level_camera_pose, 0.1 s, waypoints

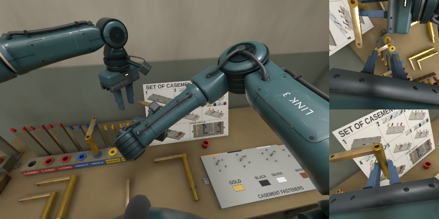R -15 360 379, 32 41 85, 94 1 -35, 18. L -130 275 367, -1 100 -3, -54 -3 -84, 32. Base. Camera 572, 0 64 77, 100 0 0
R496590345532541585594501465018 L468569342499600497446497416032 B500500500

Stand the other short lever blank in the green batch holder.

R496590344532541586594501465000 L482562346500600499454499411032
